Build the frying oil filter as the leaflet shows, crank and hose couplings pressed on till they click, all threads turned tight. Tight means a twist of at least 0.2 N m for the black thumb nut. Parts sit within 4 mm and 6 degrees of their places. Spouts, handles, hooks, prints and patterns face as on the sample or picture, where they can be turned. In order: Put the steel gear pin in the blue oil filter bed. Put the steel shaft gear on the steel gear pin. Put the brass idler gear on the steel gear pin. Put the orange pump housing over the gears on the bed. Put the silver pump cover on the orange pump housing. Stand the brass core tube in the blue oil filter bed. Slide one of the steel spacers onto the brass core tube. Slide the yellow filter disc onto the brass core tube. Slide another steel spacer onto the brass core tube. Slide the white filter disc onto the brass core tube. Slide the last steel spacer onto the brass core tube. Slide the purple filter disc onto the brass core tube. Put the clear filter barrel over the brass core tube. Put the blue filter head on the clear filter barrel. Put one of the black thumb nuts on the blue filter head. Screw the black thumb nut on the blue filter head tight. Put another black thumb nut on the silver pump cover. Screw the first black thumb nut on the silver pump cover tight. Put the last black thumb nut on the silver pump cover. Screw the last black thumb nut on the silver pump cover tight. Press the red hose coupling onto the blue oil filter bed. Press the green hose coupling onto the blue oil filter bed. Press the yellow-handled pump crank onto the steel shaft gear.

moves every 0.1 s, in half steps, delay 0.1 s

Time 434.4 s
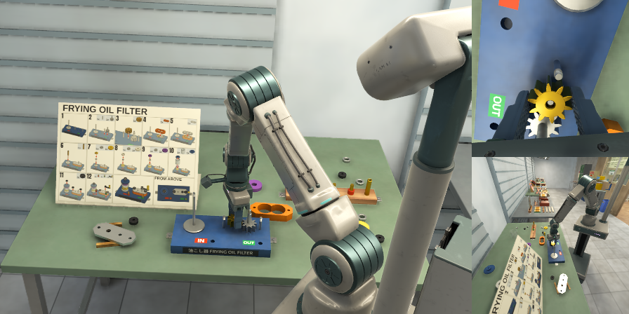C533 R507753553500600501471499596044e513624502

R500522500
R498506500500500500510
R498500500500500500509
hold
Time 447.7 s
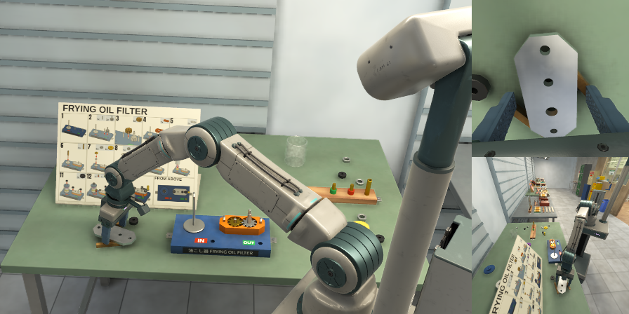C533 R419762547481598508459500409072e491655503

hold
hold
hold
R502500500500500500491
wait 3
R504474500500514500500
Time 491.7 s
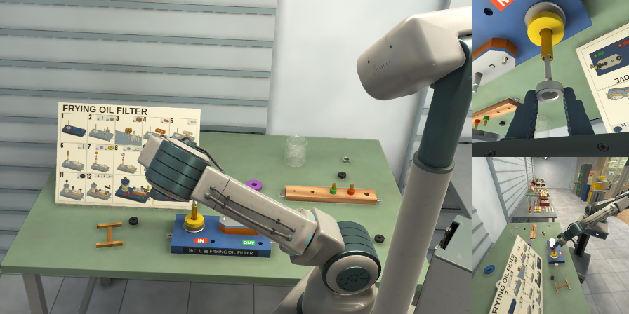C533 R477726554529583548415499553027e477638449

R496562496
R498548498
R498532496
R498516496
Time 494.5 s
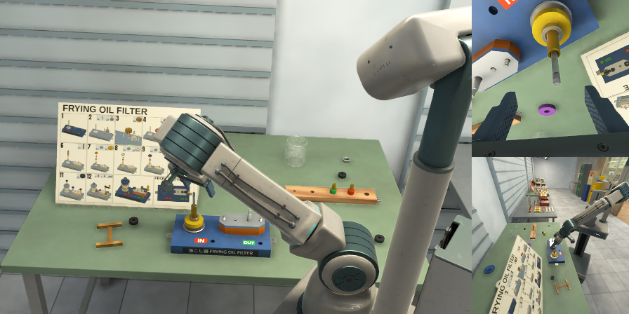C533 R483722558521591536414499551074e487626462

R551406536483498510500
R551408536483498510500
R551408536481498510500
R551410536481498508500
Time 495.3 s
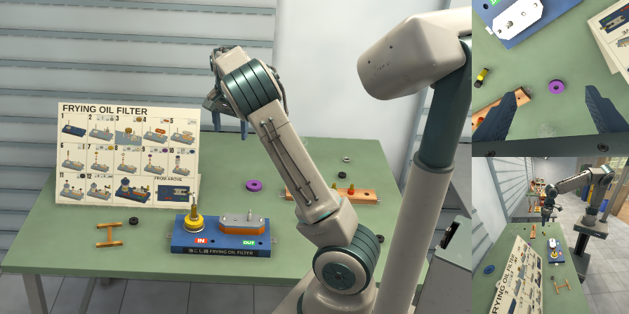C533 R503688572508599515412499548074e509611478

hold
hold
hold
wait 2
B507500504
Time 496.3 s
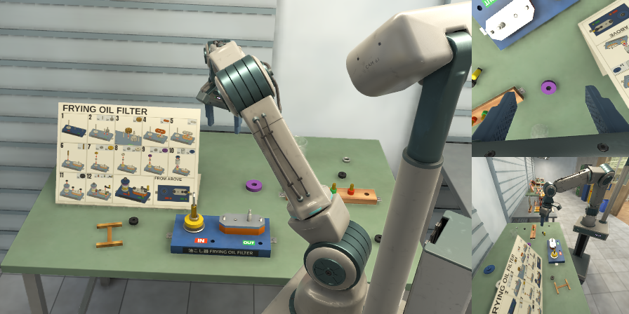C533 R490686575506599514410499544074e499610483

B558502537
B562502539
R498500498 B563502539
R498500500 B561502539
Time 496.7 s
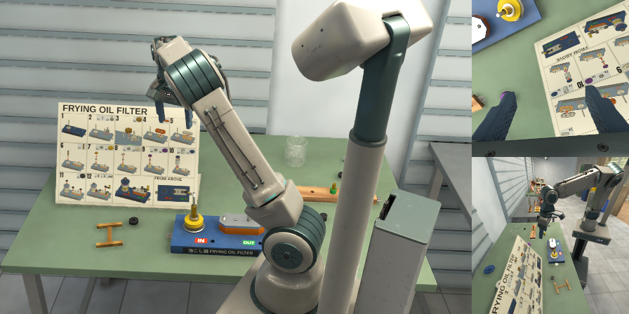C533 R453686579505599515406499534074e471610488

B557502537
B550502531
B540501525
B528501517
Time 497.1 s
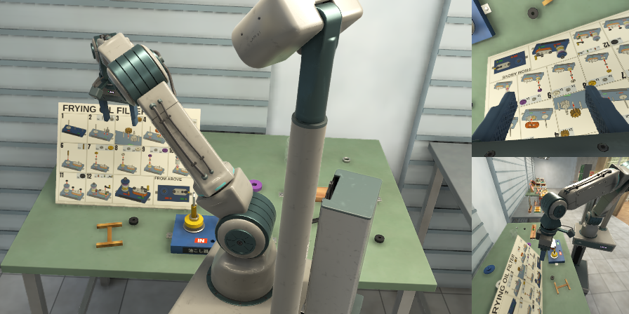C533 R417686578503599515403500524074e448610490

R506498501 B515500509
B506500501
B509500492
B520500484
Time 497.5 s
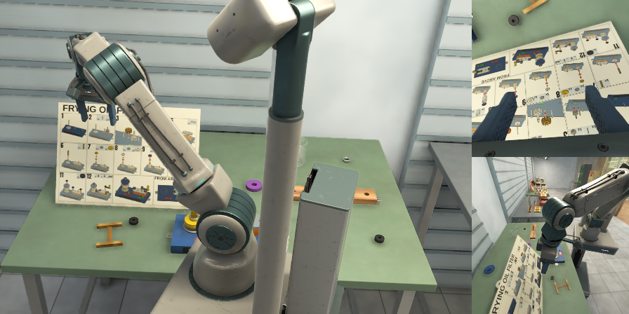C533 R410686578503599516402499522074e443610491

B533500475
R496504502 B544499467
B552498460
B558498456
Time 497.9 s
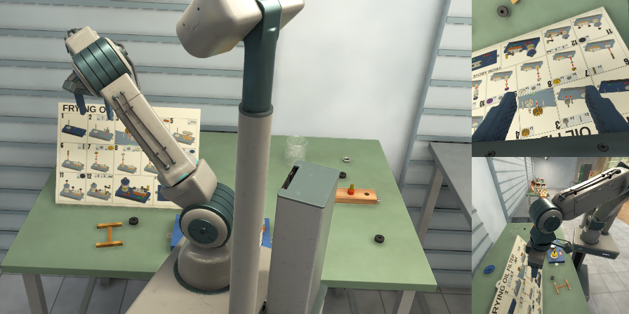C533 R405686592504599515404499529074e429610505

B562498455
B565497453
R500500502 B565497451
B563497453
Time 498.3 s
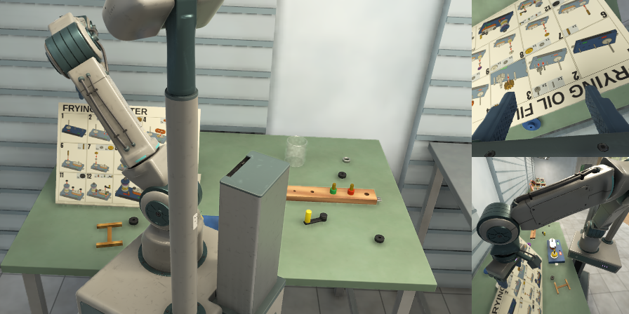C533 R398686617506599515409499542074e410610528

B559497458
B552498463
B544498470
R502498498 B534499476
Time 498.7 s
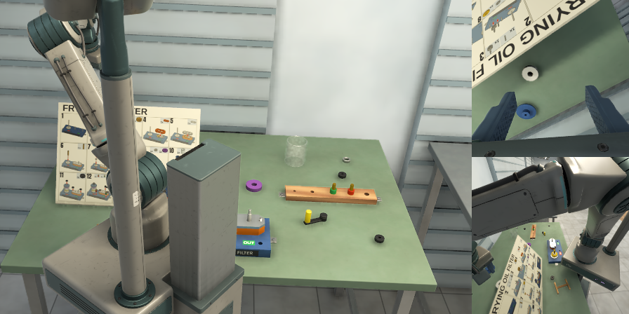C533 R396686639508599514415500552074e399610545

B524499483
R500498496 B512499493
hold
hold
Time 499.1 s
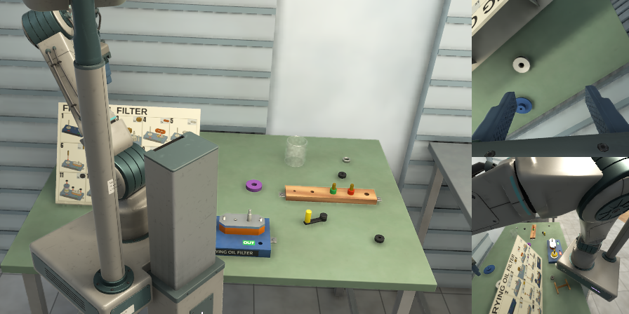C533 R395686649509599513418500557074e393610555

hold
hold
hold
hold
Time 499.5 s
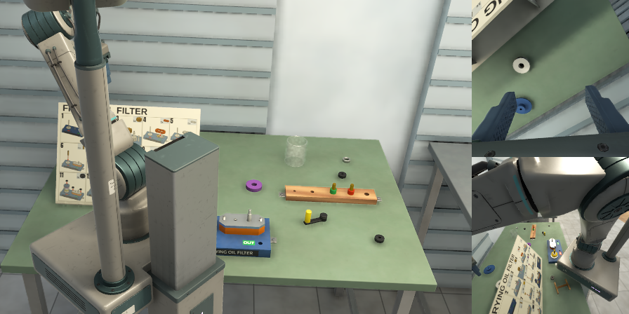C533 R395686649508599513418499557074e393610555

R512526503496500502500 B500500500
R527556505493498505500
R539584507487498508500
R547600509485498510500
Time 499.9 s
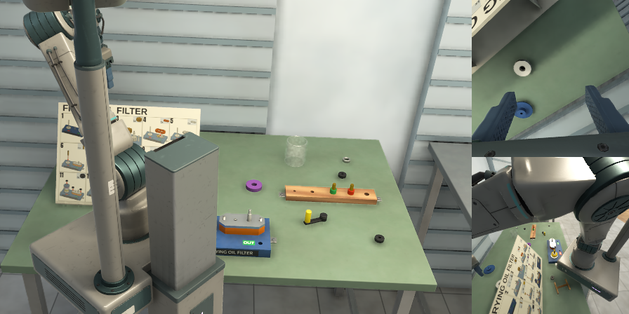C533 R397692649507599511417500556074e394611558

R552610510485498510500
R554610510485498512500
R553610508483498512500e523556578
R553610508483498510500
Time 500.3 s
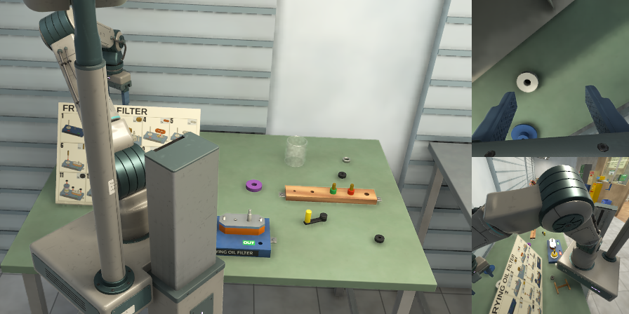C533 R410718651498600497416499555074e399623577

R551612508483498510500
R552610510485498510500
R551606508485498510500
R547600507485498510500
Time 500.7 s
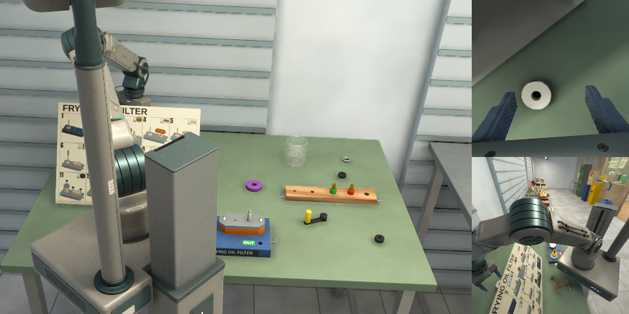C533 R421742653491598485416500554074e408639594

R537580506489498507500
R527556505493498505500
R512526503496500502500
R504508500
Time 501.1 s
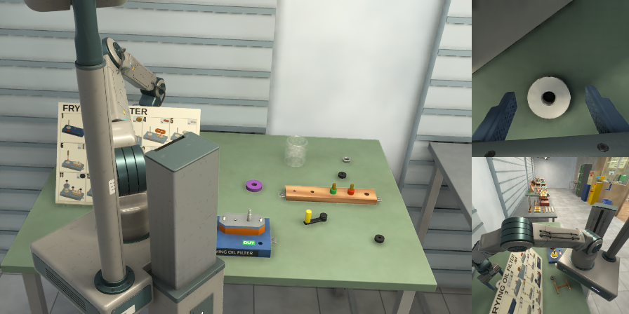C533 R428757655486596477415500552074e414649601

hold
hold
hold
hold
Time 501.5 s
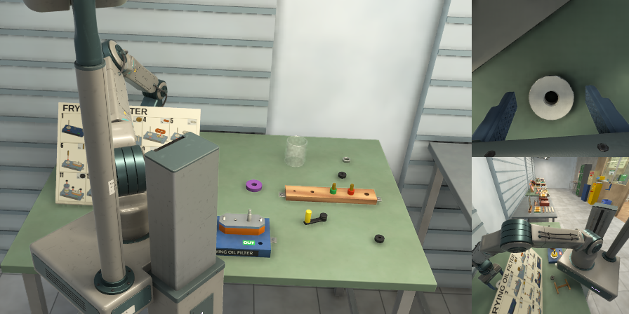C533 R429758655486596477415500553074e415650601

R500514504
R503528506
R502532504e497526508
R502526500
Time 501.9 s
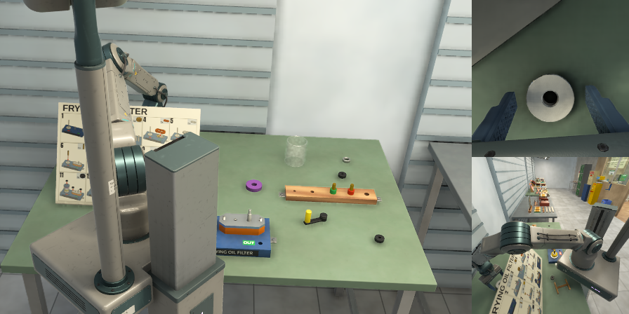C533 R429763655486596476415500553074e415654603

R500516498
R500506500
hold
hold
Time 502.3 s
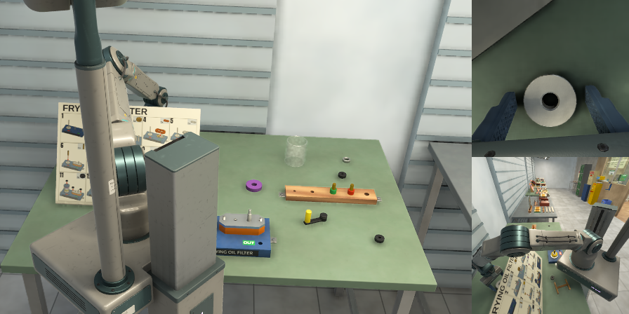C533 R429765655486596477415500553074e414656603

R500500500500498500476
hold
hold
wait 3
R500470500
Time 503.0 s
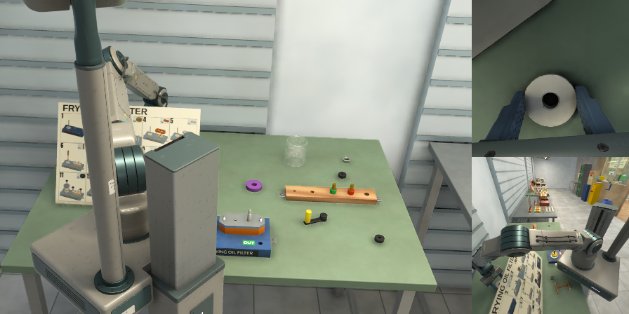C533 R429765655486596476415500552053e414656603

R498436502
R496404502500496500500
R494384503500492500500
R494374501500486500500
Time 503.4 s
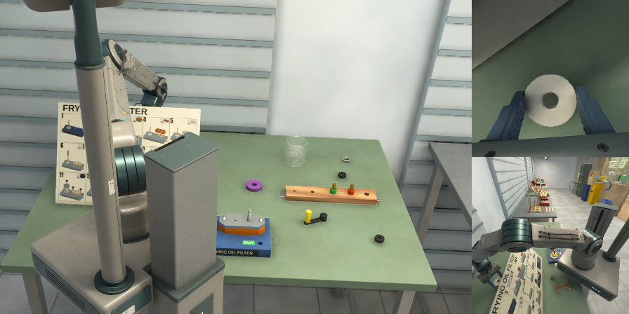C533 R428749656486596476413500550053e414644598

R494374497500482500500
R494374497498480500500e496446466
R492374497498480500500
R490376497500480500500
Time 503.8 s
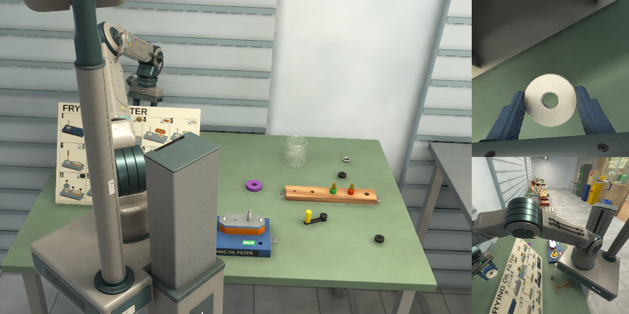C533 R427721655490596475408500538053e414631590

R487376493500478500500
R482376486498478500500
R475380479498480500500
R464390464498480500500
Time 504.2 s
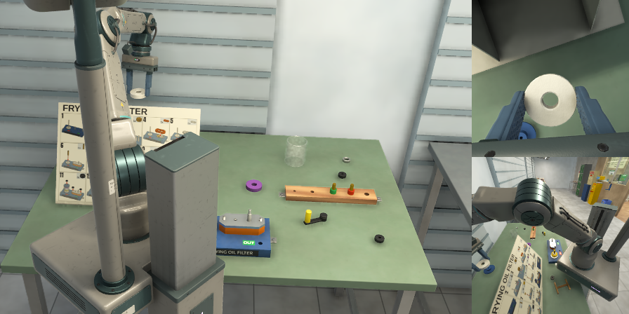C533 R424694653494596473403500523053e414620582

R450404448500478500500
R435434429500478500500
R425466412498480500500e474448416
R422490404498480500500e476452414
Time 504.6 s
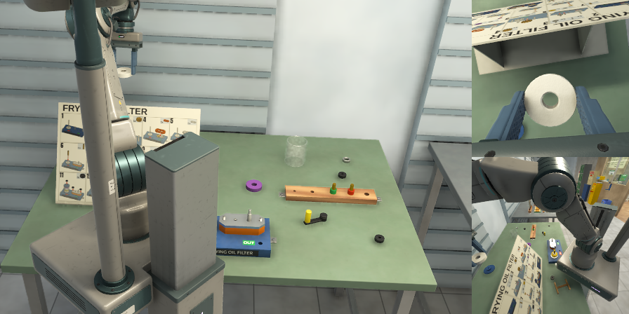C533 R412676640498596473400500507053e410609566

R422500402500480500500
R426506400500480500500
R428508398498478500500
R426508398498478500500
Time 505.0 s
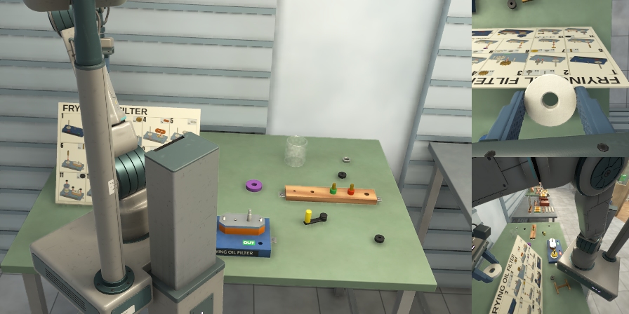C533 R395677618503596473400500491053e409599548

R428508400500480500500
R430508400500480500500
R430508400498480502500
R432508403498480500500
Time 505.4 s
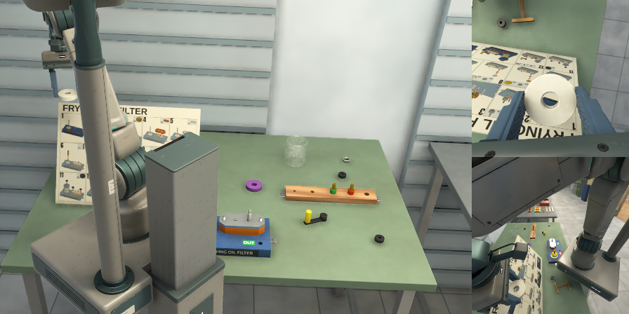C533 R379679596507596474403500475053e413594535

R439508410498482500500
R449506427500486500500
R463504446500490500500
R480502470
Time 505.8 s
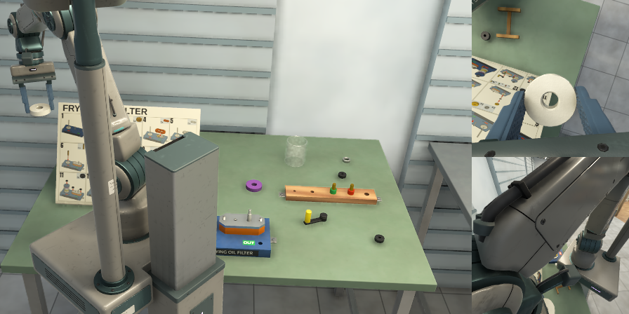C533 R367680578511596475407501464053e414593530

R493502491498498502500
hold
hold
hold
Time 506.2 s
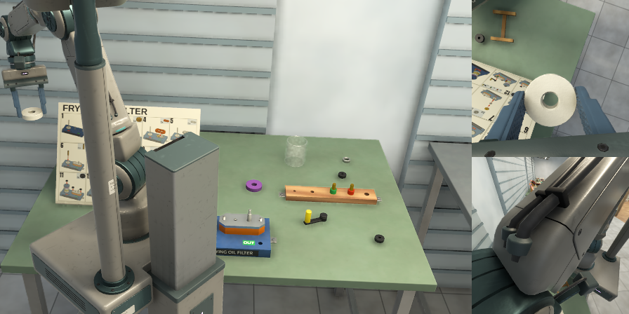C533 R365681575510596474408500462053e414593530

B497500501
B492500502
R502498500 B486500503
B480500504
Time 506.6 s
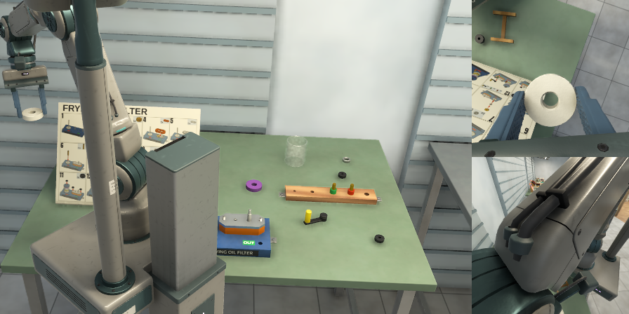C533 R366681574510596474408500462053e416593527

B474500505
B469500506
B464500506
B459500507
